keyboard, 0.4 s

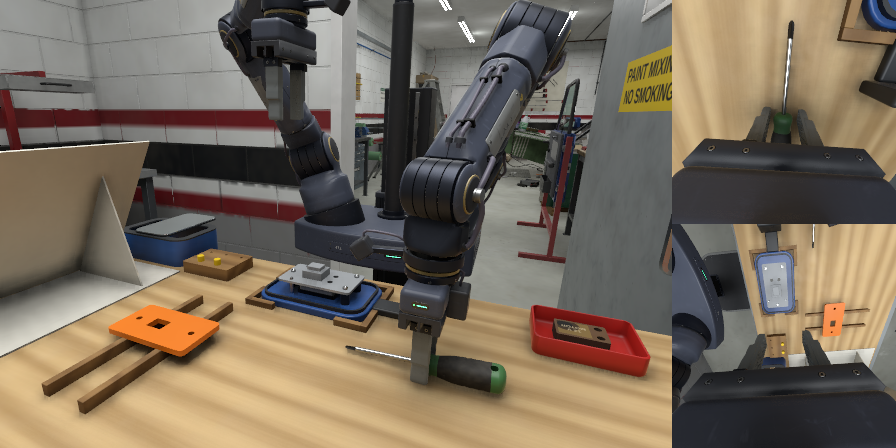R -77 -3 615, -2 100 1, -41 0 -91, 52. L 114 303 417, -1 100 0, 41 0 91, 38. Base. Camera 1198, 0 28 96, 100 -1 0

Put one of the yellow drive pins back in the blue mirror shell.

R> a40 f53 w25 k1 e6 x23 L> d5 r71 w4 z14
